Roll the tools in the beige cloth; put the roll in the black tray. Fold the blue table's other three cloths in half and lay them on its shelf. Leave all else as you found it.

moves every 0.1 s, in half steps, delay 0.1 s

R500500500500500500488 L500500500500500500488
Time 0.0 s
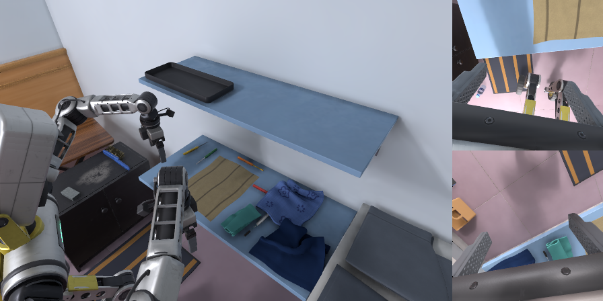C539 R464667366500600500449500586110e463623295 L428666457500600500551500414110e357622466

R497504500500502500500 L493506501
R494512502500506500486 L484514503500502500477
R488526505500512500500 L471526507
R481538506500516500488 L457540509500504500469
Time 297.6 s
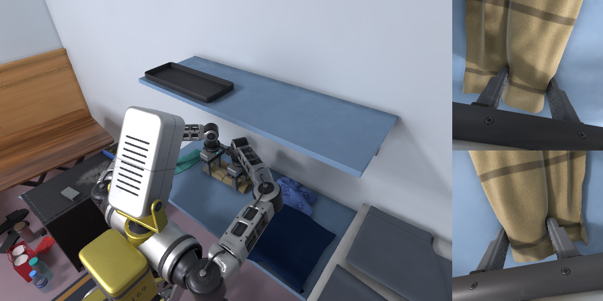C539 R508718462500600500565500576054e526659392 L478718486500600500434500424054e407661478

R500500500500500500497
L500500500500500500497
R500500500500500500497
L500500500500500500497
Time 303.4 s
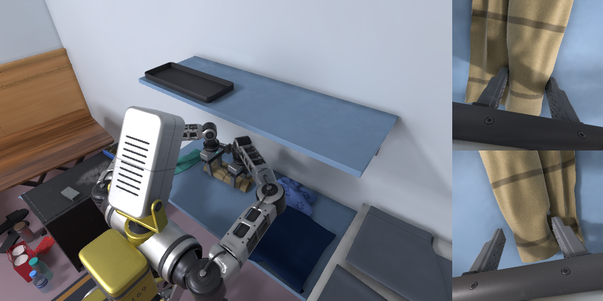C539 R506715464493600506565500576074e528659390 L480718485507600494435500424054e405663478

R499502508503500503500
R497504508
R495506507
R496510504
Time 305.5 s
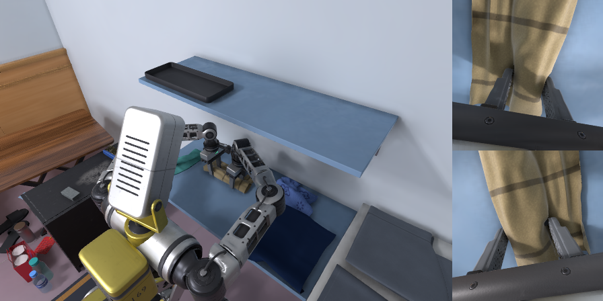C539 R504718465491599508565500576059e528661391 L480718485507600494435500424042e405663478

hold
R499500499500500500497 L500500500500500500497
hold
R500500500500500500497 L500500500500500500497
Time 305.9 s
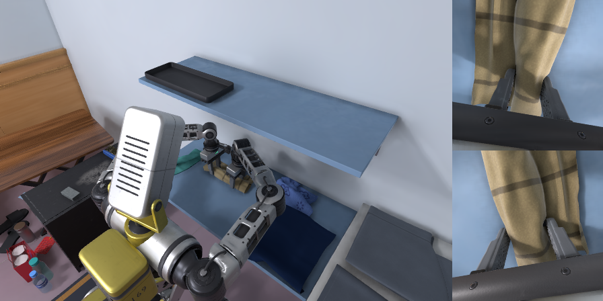C539 R504718465491599508565500576053e528661391 L480718485507600494435500424036e405663478

hold
R500500500500500500497
hold
R500500500500500500497
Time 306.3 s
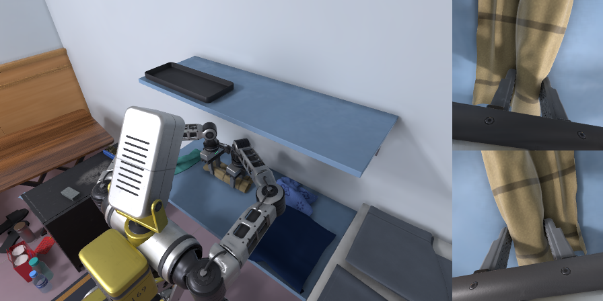C539 R504718465491599508565500576047e528661391 L480718485507600494435500424033e405663478

hold
R500500500500500500497
hold
R500500500500500500497
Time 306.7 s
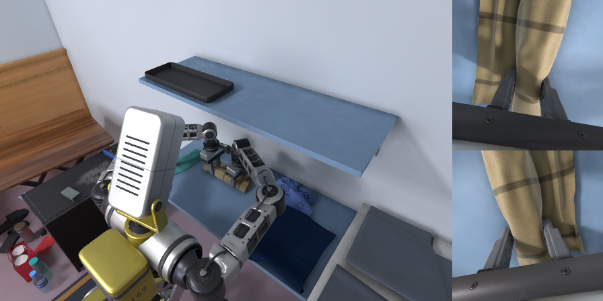C539 R504718465491599508565500576041e528661391 L480718485507600494435500424033e405663478

hold
R501500501500500500497
hold
R500500500500502500497
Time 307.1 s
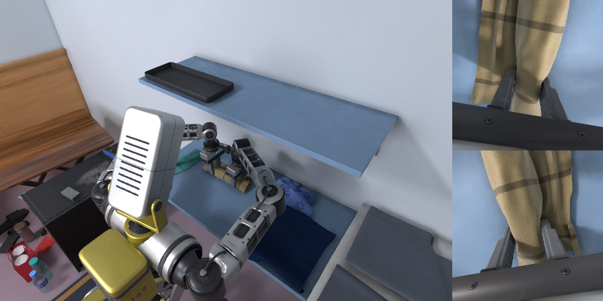C539 R504717465491599508565500576036e528660391 L480718485507600494435500424033e405663478

hold
R500502500500500500500
hold
R500500500
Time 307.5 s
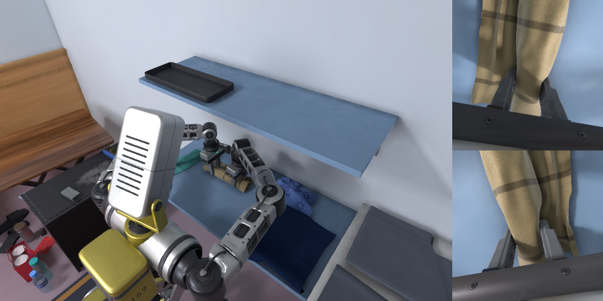C539 R504718465491599508565500576033e528660391 L480718485507600494435500424033e405663478

hold
hold
hold
hold
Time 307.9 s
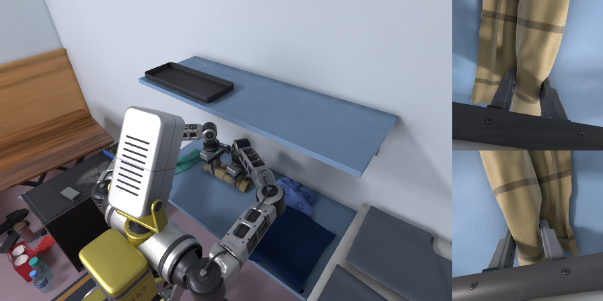C539 R504717465491599508565500576033e528661391 L480718485507600494435500424033e405663478

hold
hold
hold
R500500500500500500497 L500500500500500500497
R500500500500500500496 L500500500500500500496
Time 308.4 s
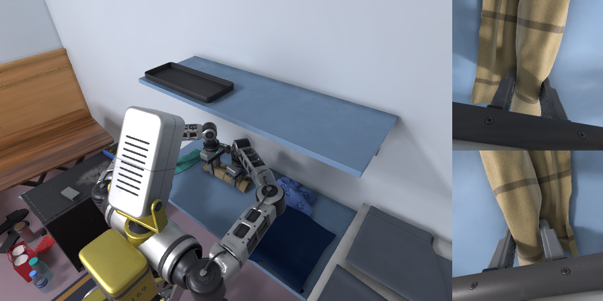C539 R504717465491599508565500576033e528661391 L480718485507600494435500424033e405663478

hold
R500500500500500500497 L500502500500500500497
hold
R500500500500500500497
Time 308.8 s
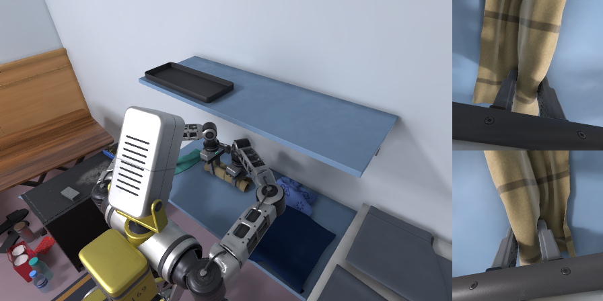C539 R504717465491599508565500576027e528660391 L480718485507600494435500424029e405663478

hold
hold
L500500500
hold
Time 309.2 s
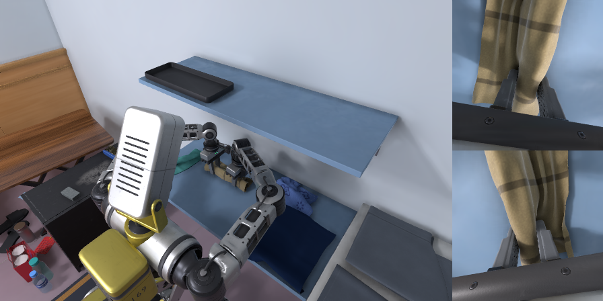C539 R504717465491599508565500576024e528660391 L480718485507600494435500424029e405663478

hold
hold
hold
hold
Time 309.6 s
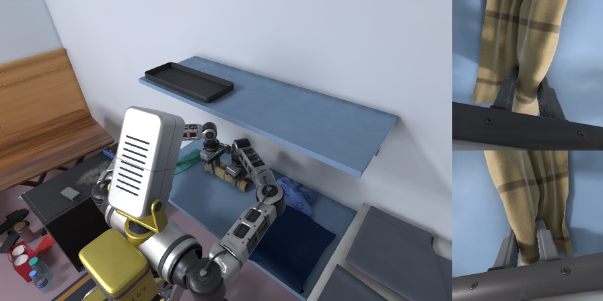C539 R504717465491599508565500576024e528660391 L480718485507600494435500424029e405663478

hold
hold
hold
hold
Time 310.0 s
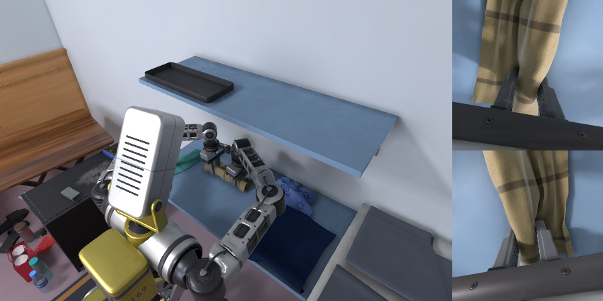C539 R504717465491599508565500576024e528660391 L480718485507600494435500424028e405663478

hold
L500500500500500500497
L500500500500500500496
hold
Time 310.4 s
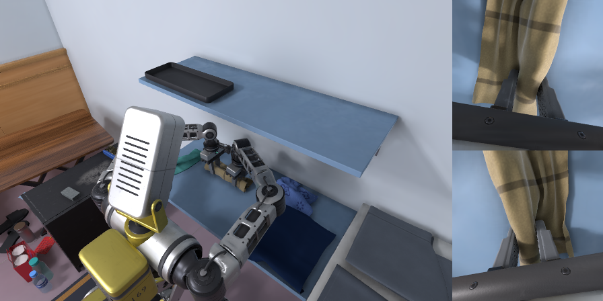C539 R504717465491599508565500576024e528660391 L480718485507600494435500424026e405663478

hold
hold
hold
hold
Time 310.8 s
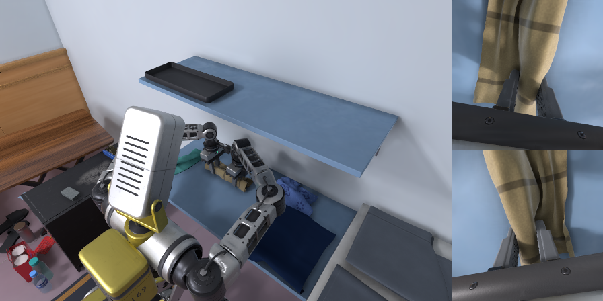C539 R504717465491599508565500576024e528660391 L480718485507600494435500424025e405663478

hold
hold
hold
hold
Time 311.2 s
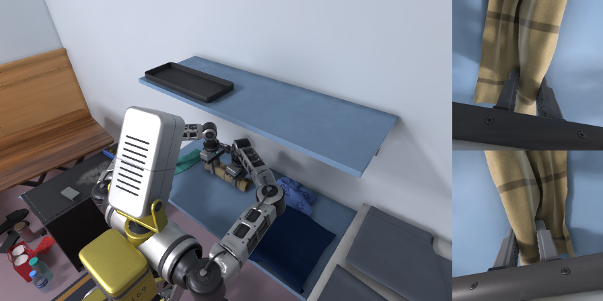C539 R504717465491599508565500576024e528660391 L480718485507600494435500424025e405663478

hold
hold
hold
hold
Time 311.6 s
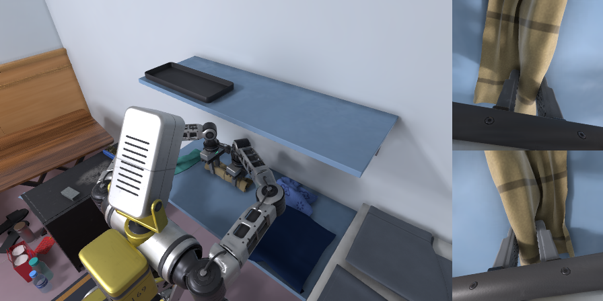C539 R504717465491599508565500576024e528660391 L480718485507600494435500424025e405663478

hold
hold
hold
hold
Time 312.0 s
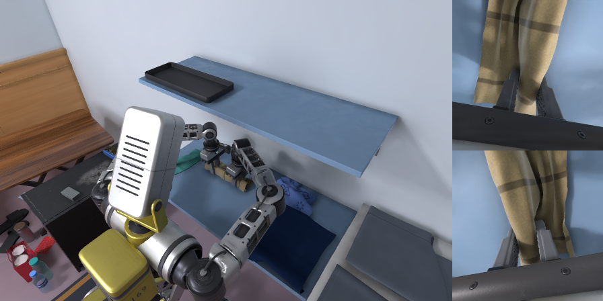C539 R504717465491599508565500576024e528660391 L480718485507600494435500424025e405663478

hold
hold
hold
R500502500500500500497 L500500500500500500497
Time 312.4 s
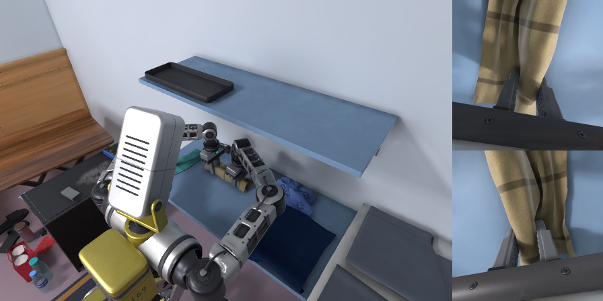C539 R504717465491599508565500576024e528660391 L480718485507600494435500424025e405663478

R500502500500500500508 L500500500500500500508
R500500500500500500497 L500502500500500500508
hold
hold
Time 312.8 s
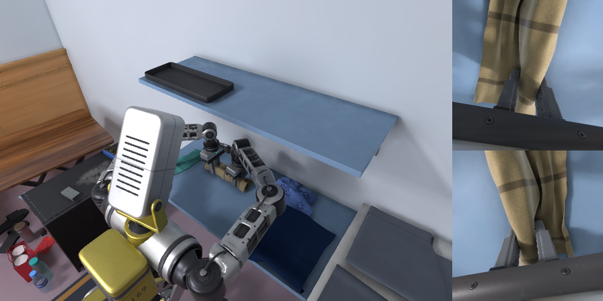C539 R504717465491599508565500576021e528661391 L480717485507600494435500424024e405663478

R500500500500500500497 L500502500500500500508
hold
hold
hold
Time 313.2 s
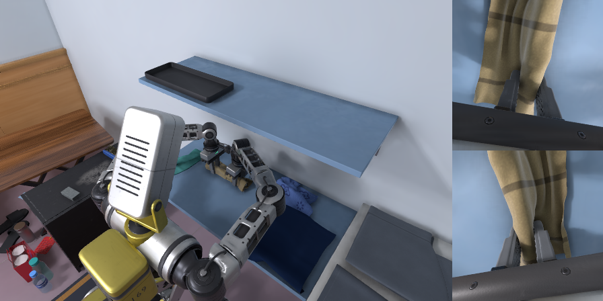C539 R504717465491599508565500576019e528660391 L480717485507600494435500424023e405663478

hold
L499502501
hold
hold
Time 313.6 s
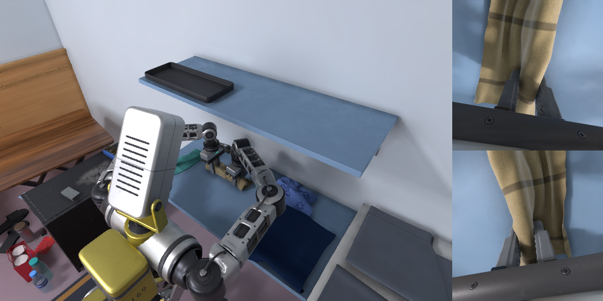C539 R504717465491599508565500576019e528660391 L480717485507600494435500424023e405663478

hold
hold
hold
hold
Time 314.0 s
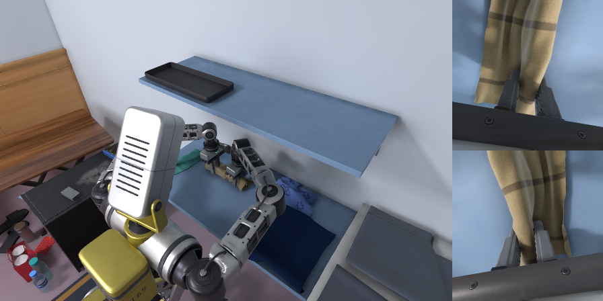C539 R504717465491599508565500576019e528660391 L480717485507600494435500424023e405663478

L499500501
R501498499 L499498501
R501492499 L499492499
R500488500 L499488499
